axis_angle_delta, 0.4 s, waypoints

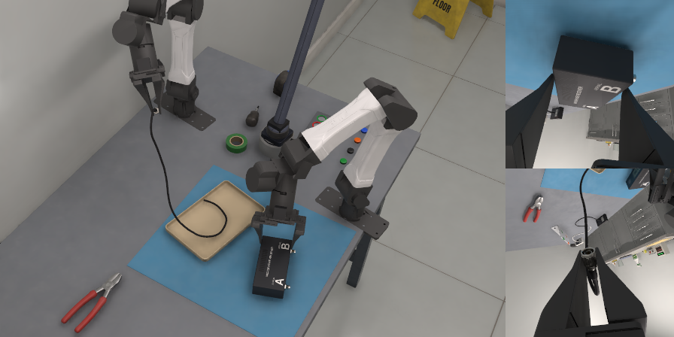R 341 -129 297, 41 61 -68, -74 66 15, 14. L 304 225 50, 49 28 -83, -48 88 1, 74. Camera 1170 733 1395, -56 -38 -74, -62 79 6

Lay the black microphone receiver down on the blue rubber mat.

right position: 0.0 0.0 0.0; gripper: 0.4
left position: 0.0 0.0 -0.2; rotation: -0.63 -0.77 0.10 0.2; gripper: 6.9
